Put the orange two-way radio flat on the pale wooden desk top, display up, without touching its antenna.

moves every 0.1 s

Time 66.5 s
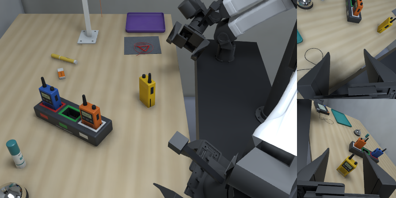C541 R526618441450522417418456537075 L509619331448564556546466582075

hold
R495498497503497503500
R488496494507492508500
R480493490511488513500
R475493488513484517500
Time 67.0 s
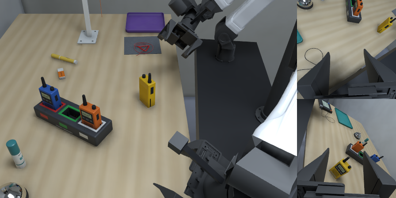C541 R521617438457526413421444523075 L509619331448564556546466582075

R474493486514483518500
R474495485515482518500
R476495485515481518500
R475496485515481517500
R475496485515482517500
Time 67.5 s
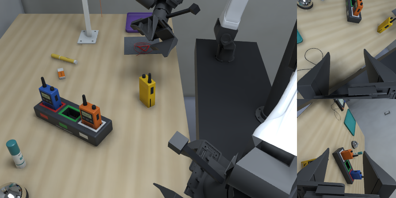C541 R508614431475536410441421484075 L509619331448564556546466582075

R475496485516481518500
R475497486516481517500
R475497487515482516500
R474498486515482516500
R474499486515482516500
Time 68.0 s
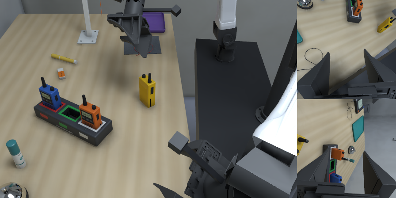C541 R494612424487553416479416450075 L509619331448564556546466582075

R475500486515482516500
R475500487515482516500
R475502487515482516500
R473503486516481517500
R473505487516481517500
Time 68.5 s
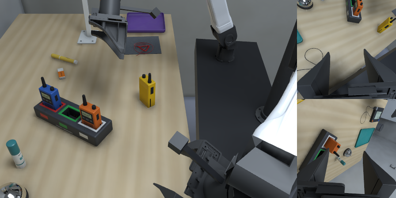C541 R480612417493570429521432430075 L509619331448564556546466582075

R473506487515482517500
R473509487515482517500
R474512487515482517500
R475516488515481517500
R477519489515481517500
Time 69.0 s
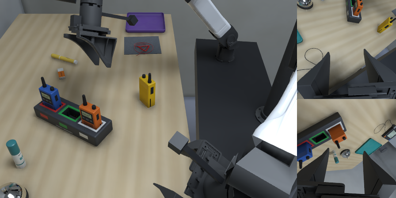C541 R467617411488583445561462430075 L509619331448564556546466582075

R480524490516482517500
R485529492515482517500
R489527494514483517500
R492522496512485515500
R496513498508490511500
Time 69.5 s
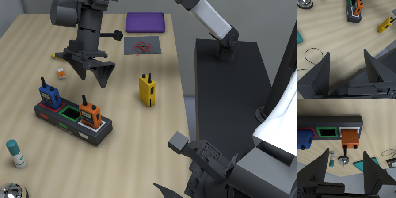C541 R460629408478589461584497445075 L509619331448564556546466582075

hold
hold
hold
R500496497500499502500
R503496491499499503500
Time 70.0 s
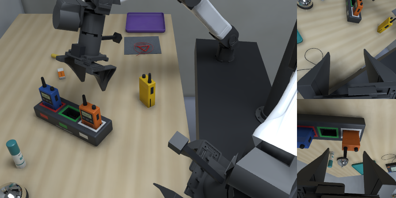C541 R460630407476589462585501448075 L509619331448564556546466582075

R505500485498499503500
R501516481498498502500
R494531481499498502500
R490534483
R490530485500500501500
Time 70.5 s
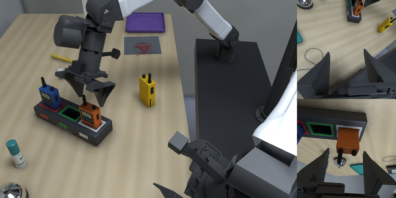C541 R459639399473587459586503449075 L509619331448564556546466582075

R493524488
R496518491
R497511495
hold
hold
R500501498
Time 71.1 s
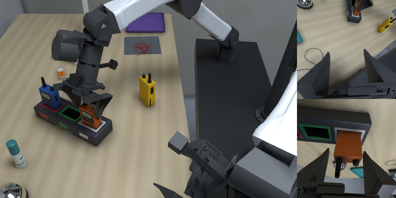C541 R457645396473587459586503449075 L509619331448564556546466582075

R500501499500500500460
R499501499500500500460
R500502498500500500460
R499501499500500501490
R498502500500500501490
R499502499500500500490
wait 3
R499501499500500501500
hold
hold
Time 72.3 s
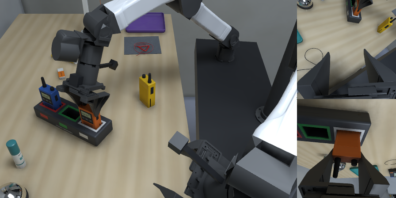C541 R457645396474587459586502450054 L509619331448564556546466582075

R497493498499500501500
R496484496499500503500
R496477494
R496474496
R496469496
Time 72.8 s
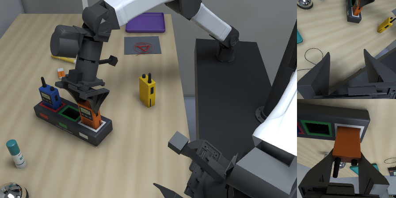C541 R457641396473588460586503450054 L509619331448564556546466582075

R496468496
R496472496
R498476496498500502500
R499484496
hold
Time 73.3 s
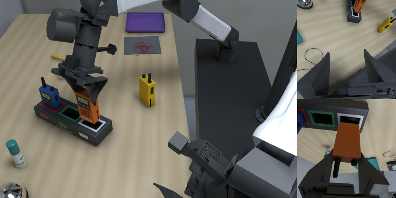C541 R457631396473587459586503449054 L509619331448564556546466582075

hold
R504489485494498504509
R511486472489496506500
R519483459484495508500
R523480451480494510500
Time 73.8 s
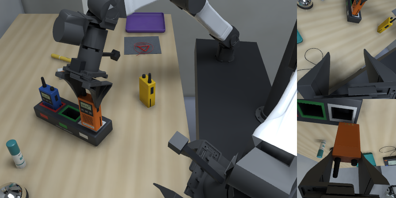C541 R462631388472582450588501452054 L509619331448564556546466582075

R525480447478494512500
R526484447478494512500
R527493447478494512500
R527502451478494511500
R525513459479494511500
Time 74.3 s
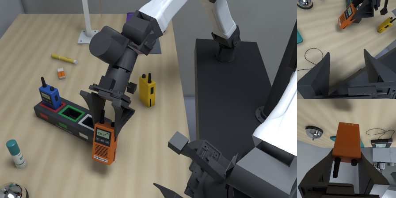C541 R476633364467558425592500460054 L509619331448564556546466582075

R521520468480494510500
R513517480482495509500
R507513489485495508500
R504511497
R503511500495498503500
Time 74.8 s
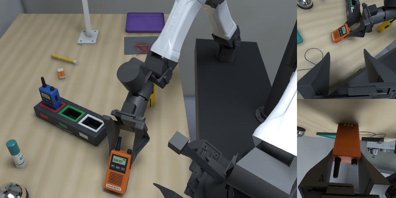C541 R484647358469538413594501467054 L509619331448564556546466582075

R502510502499500500500
R501510503
hold
hold
R502512506509501497500
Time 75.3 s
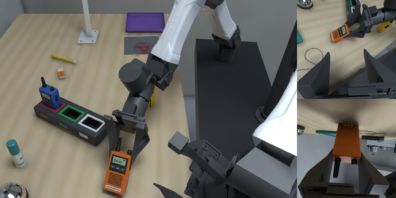C541 R484648357468535412594502467054 L509619331448564556546466582075

R503516510516501495500
R503523515522502493500
R505530516525502491500
R506530516526501491500
R506530516527501491500
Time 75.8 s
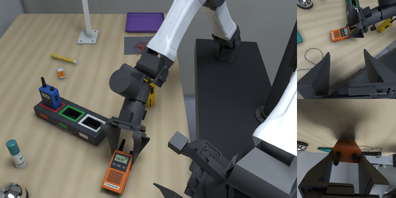C541 R485655361473563427594502466054 L509619331448564556546466582075

R506528515527501491500
R505526513526500491500
R504521510522500492500
R504516508518500494500
R503511506511500497500
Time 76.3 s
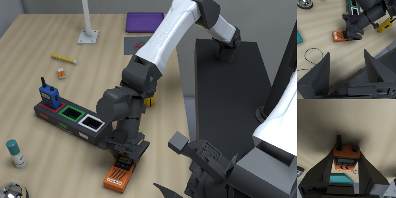C541 R487664366482587455594502466054 L509619331448564556546466582075

R503510506507500498500
hold
hold
R501505503502500500500
R500501501500500500521
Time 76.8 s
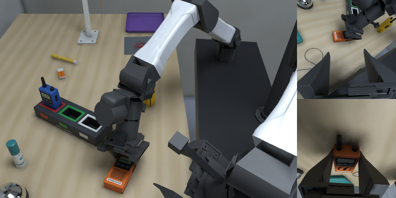C541 R486664366483589457594502466054 L509619331448564556546466582075

R500501501
hold
hold
R501499500
R501487502
R501474506
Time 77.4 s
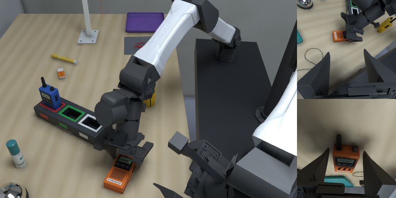C541 R487663366484589458594501466075 L509619331448564556546466582075

R506461510
R509454514
R512454518
R513458520
R512468519
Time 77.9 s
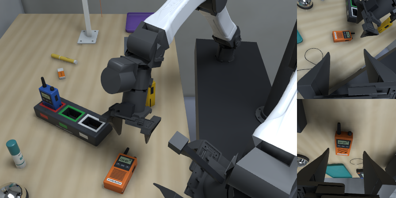C541 R491643373483589457594502466075 L509619331448564556546466582075

R511477517
R507487511
hold
R500497502500500500500
hold
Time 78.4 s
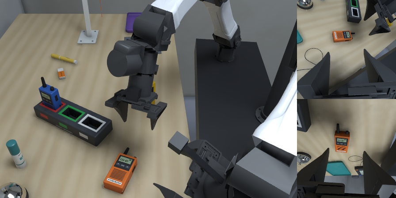C541 R494638377484589458594501466075 L509619331448564556546466582075

hold
hold
hold
hold
hold
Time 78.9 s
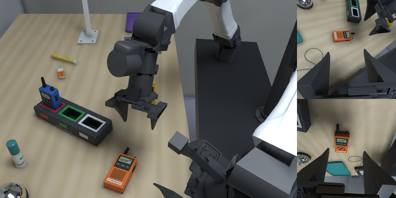C541 R494638377484589458594501466075 L509619331448564556546466582075

done
